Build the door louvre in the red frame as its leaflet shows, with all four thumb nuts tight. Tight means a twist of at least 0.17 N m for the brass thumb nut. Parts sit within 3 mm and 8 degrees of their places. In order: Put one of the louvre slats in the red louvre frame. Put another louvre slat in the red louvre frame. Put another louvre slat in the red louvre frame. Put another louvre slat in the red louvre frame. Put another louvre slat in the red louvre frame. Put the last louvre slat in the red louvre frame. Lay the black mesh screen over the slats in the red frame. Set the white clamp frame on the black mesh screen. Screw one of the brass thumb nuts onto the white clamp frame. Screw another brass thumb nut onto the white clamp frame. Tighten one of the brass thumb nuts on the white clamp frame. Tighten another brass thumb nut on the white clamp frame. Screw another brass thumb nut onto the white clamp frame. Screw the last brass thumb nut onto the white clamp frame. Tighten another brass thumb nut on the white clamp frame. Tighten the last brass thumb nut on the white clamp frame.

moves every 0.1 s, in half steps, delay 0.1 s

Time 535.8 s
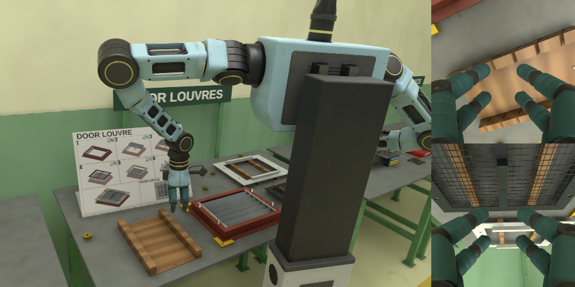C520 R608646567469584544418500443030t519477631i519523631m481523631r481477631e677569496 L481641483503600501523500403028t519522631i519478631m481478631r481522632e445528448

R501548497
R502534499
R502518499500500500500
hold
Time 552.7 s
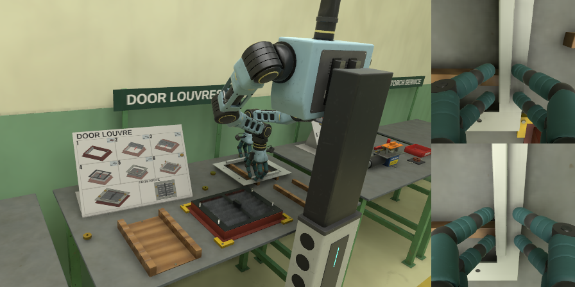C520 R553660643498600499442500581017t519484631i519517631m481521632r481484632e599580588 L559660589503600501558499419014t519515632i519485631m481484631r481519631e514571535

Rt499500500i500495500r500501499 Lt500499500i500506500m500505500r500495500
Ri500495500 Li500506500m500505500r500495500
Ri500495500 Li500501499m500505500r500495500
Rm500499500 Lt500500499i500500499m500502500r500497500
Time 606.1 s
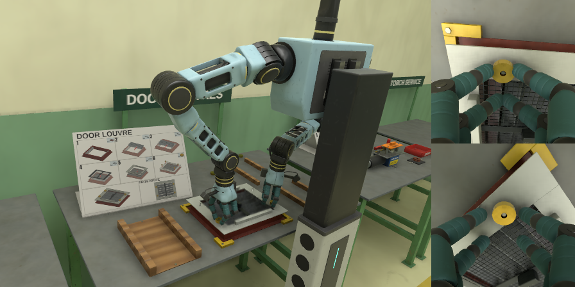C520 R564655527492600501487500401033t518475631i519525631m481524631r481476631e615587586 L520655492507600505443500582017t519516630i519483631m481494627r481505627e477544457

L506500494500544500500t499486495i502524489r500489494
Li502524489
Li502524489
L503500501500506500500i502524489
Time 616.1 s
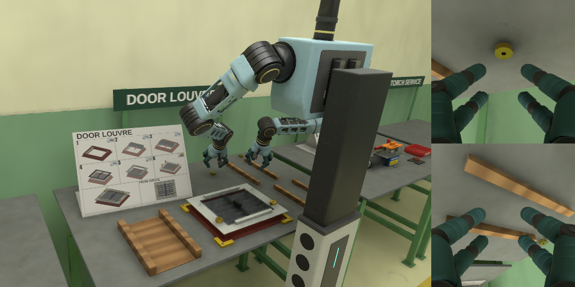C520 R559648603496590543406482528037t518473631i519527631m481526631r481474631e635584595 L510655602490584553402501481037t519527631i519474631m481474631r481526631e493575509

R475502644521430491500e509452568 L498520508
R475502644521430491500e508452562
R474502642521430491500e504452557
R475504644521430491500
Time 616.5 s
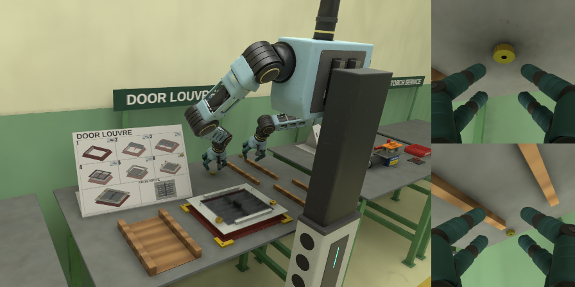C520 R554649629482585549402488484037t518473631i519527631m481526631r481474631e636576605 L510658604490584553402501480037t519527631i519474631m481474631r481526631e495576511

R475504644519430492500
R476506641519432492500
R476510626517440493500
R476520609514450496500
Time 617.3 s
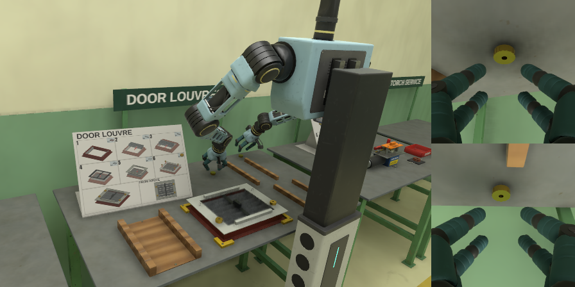C520 R547655663462580546422500437037t518473631i519527631m481526631r481474631e626569613 L510659605490584553402500480037t519527631i519474631m481474631r481526631e495576511

hold
R496508498500500500500
hold
hold
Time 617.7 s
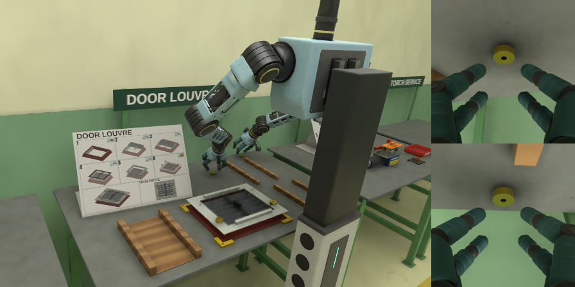C520 R545659664462580546423500436037t518473631i519527631m481526631r481474631e623570612 L510659604490584553402500480037t519527631i519474631m481474631r481526631e495576511

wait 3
L499498496
R501498494
hold
hold
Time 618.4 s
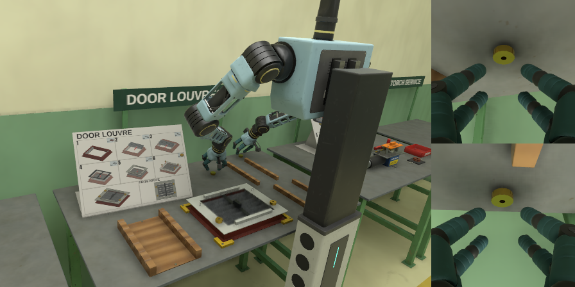C520 R545659664462580546423500437037t518473631i519527631m481526631r481474631e623570611 L510659604490584553402500480037t519527631i519474631m481474631r481526631e495576510

hold
hold
R501504497 L502504499
R501510497 L502512499
R503520498 L502520499
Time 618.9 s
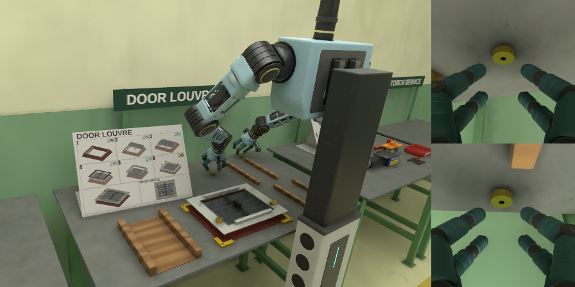C520 R545659664462580546423500437037t518473631i519527631m481526631r481474631e623571611 L510659604490584553402500480037t519527631i519474631m481474631r481526631e495576511

R503524498 L502524499
R503524498 L502522499
R502518496 L502518499
hold
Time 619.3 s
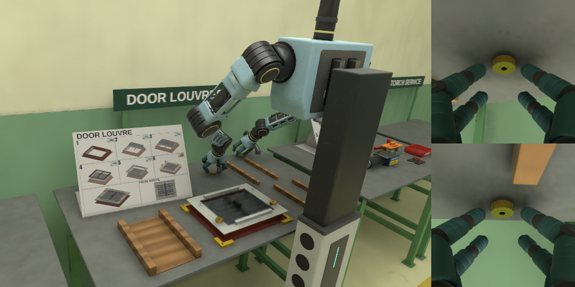C520 R545663664462580546423500436037t518473631i519527631m481526631r481474631e620572609 L510663604490584553402500480037t519527631i519474631m481474631r481526631e498577512

R501504497 L501506497
hold
Rt500506500i500494500m500494500r500505500 Lt500495500i500506500m500506500r500494500
Rt500503499i500496499m500497499r500503499 Lt500489500i500511500m500511500r500489500
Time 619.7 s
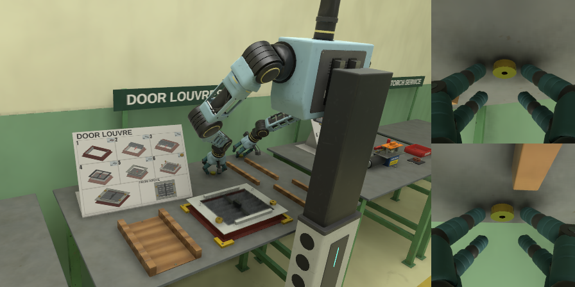C520 R545663664462580546423500436033t518476631i519525631m481524631r481476631e619572609 L510664604490584553402500480032t519524631i519476631m481476631r481523631e498578512

Rt500508498i500488497m500489497r500511497 Lt500494500i500505500m500505500r500495500
Rt500512496i500480493m500482494r500518494 Lt500495499i500508498m500509498r500491498
Rt500512496i500480493m500482494r500518494 Lt500491497i500515494m500515494r500485494
Rt500509498i500487496m500489497r500511497 Lt500488496i500520492m500519492r500481492
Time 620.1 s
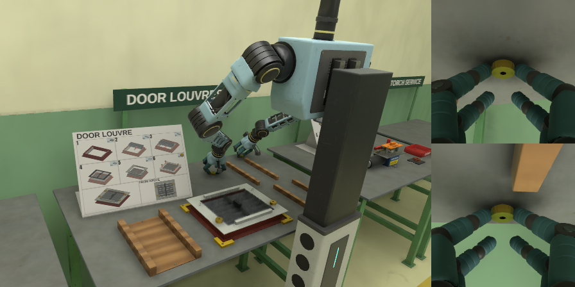C520 R545664664462580546423500437019t518481629i519517629m481509627r481490626e619572609 L510664604490584553402500480021t519519630i519482630m481486629r481513630e498578512

R501496497t500510498i500486496m500494499r500506499 L502498499i500518493
R501486497t500510497i500485495m500496499r500504499 L502486499t500488496i500518494m500508497
R501472497t500512496i500482494m500494498r500506498 L502472499t500489497i500515495m500505499r500495499
R502448499t500508498i500487496m500499500r500501500 L499446498t500494498i500509497m500499501r500501501
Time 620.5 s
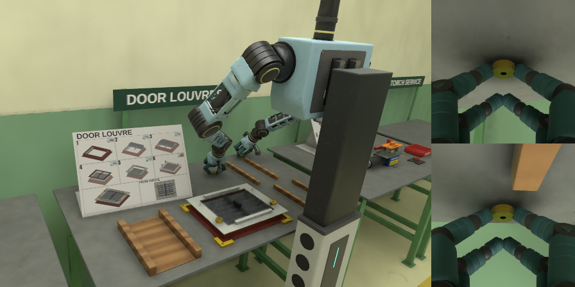C520 R545662664462580546423500437018t518483630i519517630m481506626r481493626e621572610 L510662604490584553402500480019t519517630i519482631m481494627r481506627e497577511

R502428499t500504499i500492498m500504502r500496502 L501428497t500496499i500508497m500497501r500502501
R501428497i500491497m500503501r500497502 L501428497t500495499i500510497m500499501e465474490
R501440497t500506498i500488496m500501500r500500501 L501442497t500494498i500512496m500502499r500498499
R501462497t500508498i500486495m500497499r500503499 L502464499t500492497i500514495m500504498r500496498
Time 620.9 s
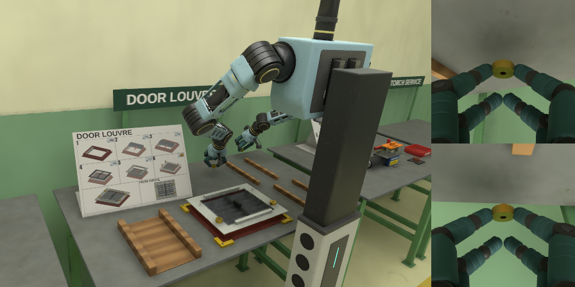C520 R545651664462580546423500437019t518482630i519517631m481508627r481491628e627568614 L510651604490584553402500480020t519518630i519482631m481493628r481507627e492574509

Rt501509497i500484494m500495498r500505497 Lt500493498i500512496m500502499r500498499
Rt501505499i500491497m500501501r500498500 Lt500496499i500509497m500498501r500502501
Rt500504499i500492497m500503501r500496501
Lt500495499r500501501
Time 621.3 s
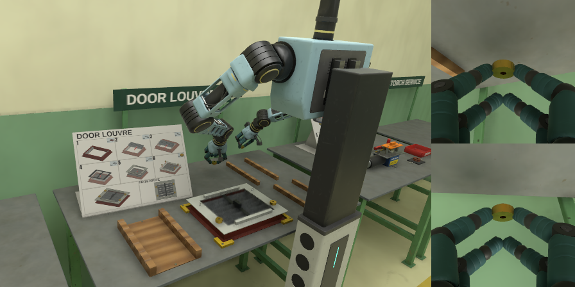C520 R545650664462580546423500437020t519482630i519517631m481509628r481490628e628567614 L510650604490584553402500480020t519518631i519482631m481492628r481508628e491573509

hold
R501498494 L499498496
R502498482500496500500 L498498482500496500500
R503496462500490500500 L496496462500490500500
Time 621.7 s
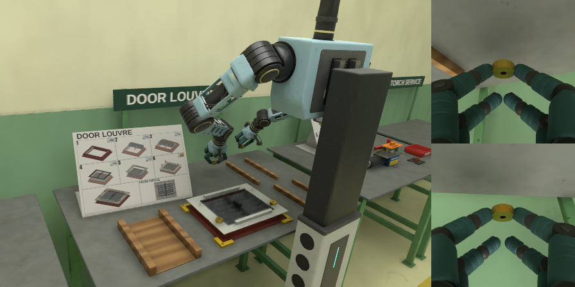C520 R546650663462580546423500436020t518482630i519517631m481510628r481489628e629567614 L510650603489584553402500479020t519518631i519482631m481491628r481508628e491573509

R504494426500480500500 L492494426500482500500
R506492393500472500500e544496502 L487492391500474500500
R507490366500464500500t500506499i500491497m500499500r500501500 L483488365500468500500t500494498i500510497m500502499r500498499
R508490353500462500500t500507498i500488496m500497499r500503499 L481488352500462500500t500492497i500512496m500503498r500497498
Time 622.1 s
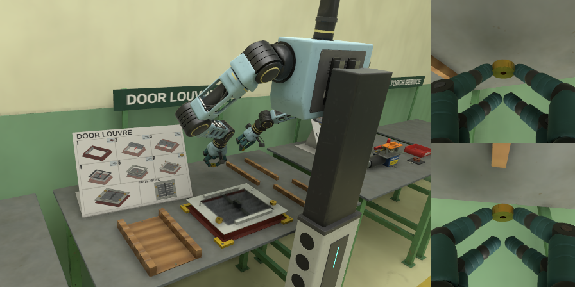C520 R546649647455580540434500425019t518482631i519517631m481509628r481489628e635567614 L507648587482584551406501466020t519518631i519482631m481492628r481508628e488574497

R508490346500460500500t500508497i500487495m500496498r500505498 L480488347501460502500t500491497i500514495m500505498r500495498
R509490343498458501500t500509497i500485494m500494498r500506498 L482488346500460500500t500490497i500516494m500506498r500494498
R507490344498458501500t500510496i500483493m500494497r500506497 L482488346500460500500t500489496i500519493m500508497r500493497
R509490343498458501500t500511496i500481492m500493497r500507497 L481488345500460500500i500520492m500508496r500492496
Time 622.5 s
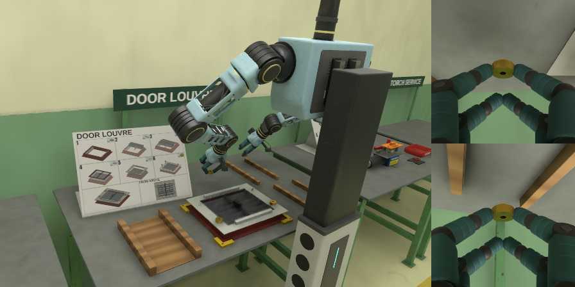C520 R546647623448580529452500412018t518483630i519517630m481506627r481493627e642567613 L504647563472584546415501447019t519517630i519483631m481494627r481506627e485571479

R507490344500458500500m500494497 L481488345498460501500i500519492r500493496
R509490343498458501500 L481488345499460503500i500518493m500506497r500494497
R507490344498458501500 L479488346499460503500t500490496
R508490346498458501500 L480488347498460501500i500517493
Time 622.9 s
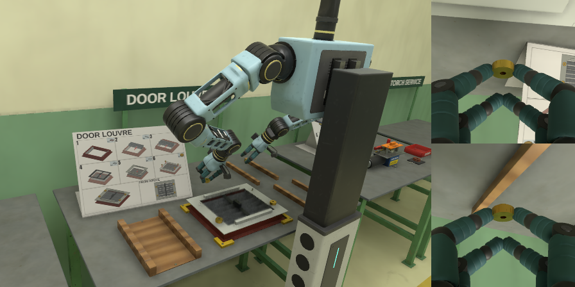C520 R547646598442580517472500404018t518483630i519517630m481506627r481494627e645569610 L500645539462584539428500430019t519517630i519483631m481494627r481506627e484563463

R508488346500458500500e489516488 L481490352500462500500
R508490346500458500500t500509498i500483494m500497499r500503499 L483496362500464500500i500518493
R508488346500458500500t500507498i501485495m500499500r500501500 L487510393500472500500i500519492m500507496r500493496
R506490347498458501500t500504499i501491497m500504502r500496502 L493524428498482501500t500489496
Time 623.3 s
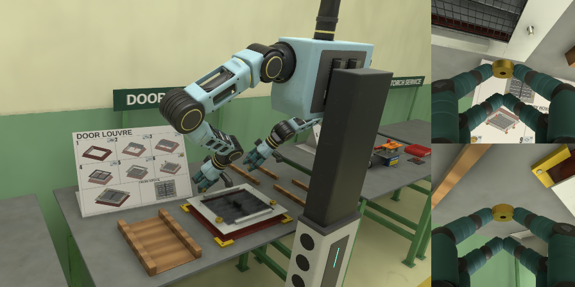C520 R548644573440580504495500400019t518482631i519517631m481506627r481493627e643572608 L497645519456584532442501419018t519517630i519483631m481494627r481506627e484553453

R508492353498460501500i501492497 L499528462498490501500
R509498365498462501500i501492497 L501526483t500493498i500514495m500502499r500498499
R508510396500472500500i501492497 Lt500497499i500509497m500497501r500503501
R505524432500480500500
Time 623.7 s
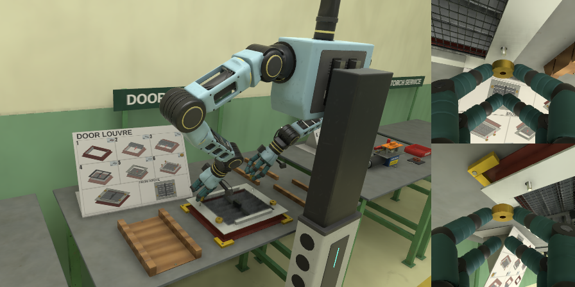C520 R548645553440580492513500401019t518482631i519517631m481509629r481490629e638577604 L496649516455584530445500417020t519518630i519482631m481492628r481508628e485554453

R503528462i501491497 L502504499t500496499
R503526483i501490496m500500499r500501499 Lt500495499i500508497
R503516493t500507498i501488496m500498499r500503499 L503500501
Rt500505499i501491497m500501500r500499500
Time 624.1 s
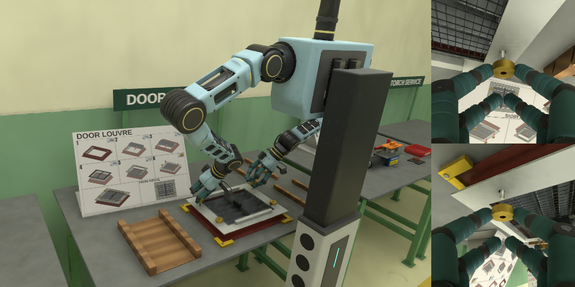C520 R548648550441580490517500401019t518482631i519517631m481509628r481491628e637579601 L496649516455584530445500417020t519518631i519482631m481491628r481508628e485554453

Ri501492497
Ri501492497
R503500501i501492497
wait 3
R503500501
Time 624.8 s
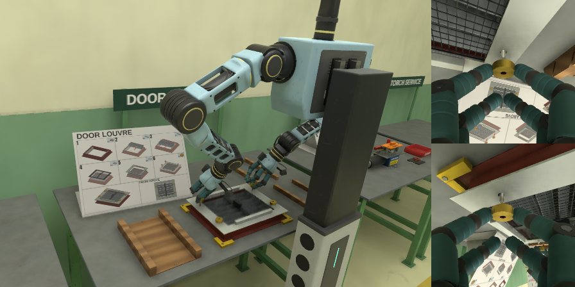C520 R548649550441580490517500401020t518482631i519517631m481510628r481489628e637579601 L497649516455584530445500417020t519518631i519482631m481491628r481509628e485555453

R504500502 L503498501
hold
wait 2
L502500499
R502502499 L503502498e496500505
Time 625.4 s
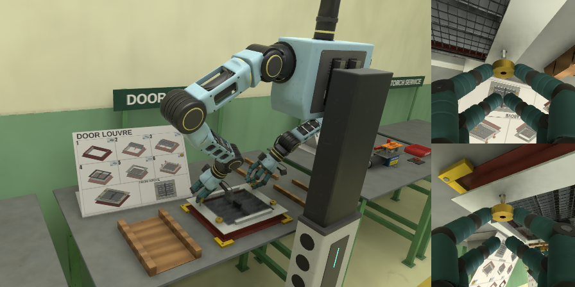C520 R549649550441580490517500401020t518482631i519517631m481510628r481489628e637579601 L497649516455584530445500417020t519518631i519482631m481491628r481509628e485555453

R502504499 L503504498
R502506499 L503506498
R502508499 L502510499
R502512499 L502512499
